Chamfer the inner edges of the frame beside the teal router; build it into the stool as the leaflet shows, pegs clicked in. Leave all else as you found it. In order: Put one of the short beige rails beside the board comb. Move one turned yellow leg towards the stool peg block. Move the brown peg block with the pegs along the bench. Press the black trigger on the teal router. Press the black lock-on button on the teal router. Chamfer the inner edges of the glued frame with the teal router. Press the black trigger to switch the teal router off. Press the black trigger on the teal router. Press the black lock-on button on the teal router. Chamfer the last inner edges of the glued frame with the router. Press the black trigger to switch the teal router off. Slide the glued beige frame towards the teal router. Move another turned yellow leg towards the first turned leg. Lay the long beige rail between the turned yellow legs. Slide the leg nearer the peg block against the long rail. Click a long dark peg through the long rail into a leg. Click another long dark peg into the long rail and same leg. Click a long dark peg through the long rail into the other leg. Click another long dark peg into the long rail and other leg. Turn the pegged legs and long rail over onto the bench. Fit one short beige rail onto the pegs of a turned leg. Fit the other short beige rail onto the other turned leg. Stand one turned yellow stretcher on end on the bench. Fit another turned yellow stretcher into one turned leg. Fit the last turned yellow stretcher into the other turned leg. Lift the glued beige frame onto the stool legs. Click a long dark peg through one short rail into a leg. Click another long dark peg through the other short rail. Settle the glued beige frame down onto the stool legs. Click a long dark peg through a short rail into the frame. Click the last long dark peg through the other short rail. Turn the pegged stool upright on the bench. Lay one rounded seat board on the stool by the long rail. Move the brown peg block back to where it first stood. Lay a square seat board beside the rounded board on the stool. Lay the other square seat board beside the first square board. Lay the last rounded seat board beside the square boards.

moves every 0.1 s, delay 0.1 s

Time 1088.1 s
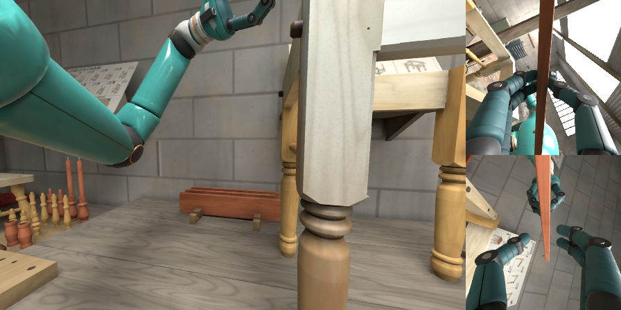C505 R535428306461491591463411475040t500471645i512528646m488528647e610475219 L517428331581483443463411474009t500512645i512486646m488485647e441502339 E546505

R501499500e509462477
R501500500500500500500e504463480
R501500500e502464480
R501499499e500466481
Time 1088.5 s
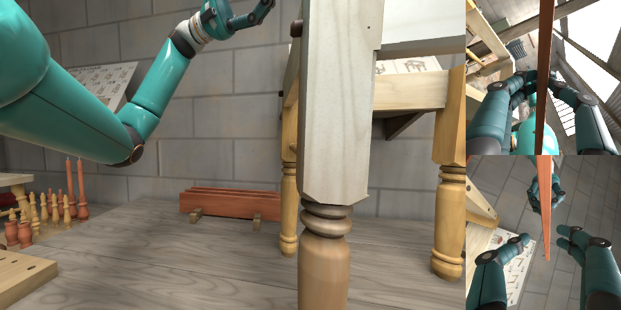C505 R536427306460491591463411475040t500471645i512528646m488528647e613458209 L517428331581483443463411474009t500512645i512486646m488485647e442502339 E546505

R501499499500500500500e498469485
Re495471487 Lt500474485i500525487
R500499500e494472488
R500499499500500500500e495481492
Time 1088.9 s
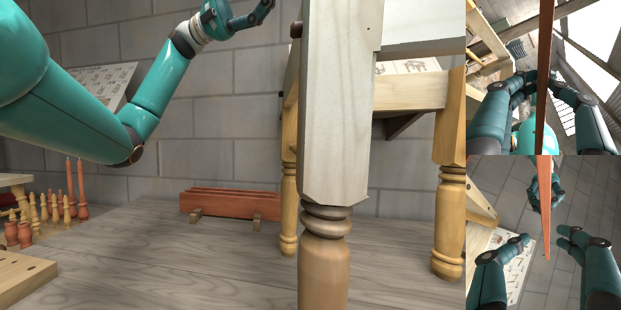C505 R536428306460491591463411475040t500471645i512528646m488528647e612445202 L517428331581483443463411474009t500512645i512486646m488485647e441502339 E546505

Re498492496
hold
hold
hold
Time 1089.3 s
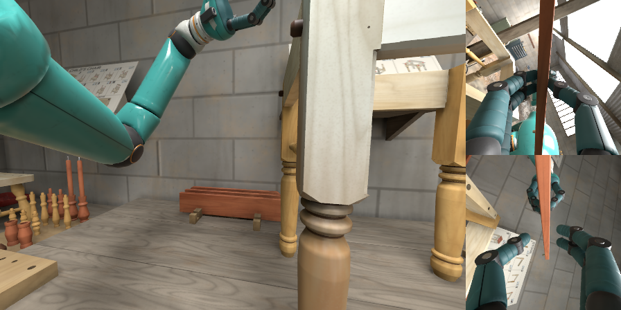C505 R536427306460491591463411475040t500471645i512528646m488528647e611440200 L517428331581483443463411474009t500512645i512486646m488485647e442502339 E546505

R496498507501500501500
R491497514
R489496518501500501500
R490496518501500501500
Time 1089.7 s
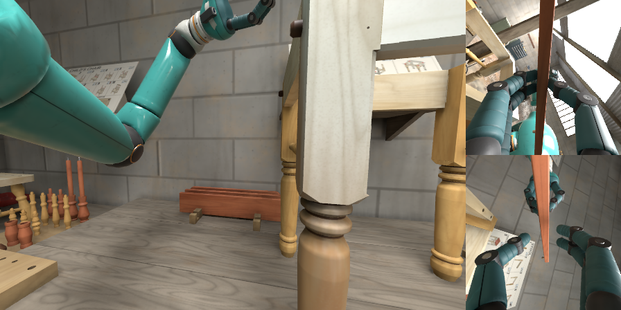C505 R533426310460490591464411474040t500471645i512528646m488528647e610440204 L517428331581483443463411474009t500512645i512486646m488485647e441502339 E546505

R492497516
R493498514e493496513
R495498511
R496499507
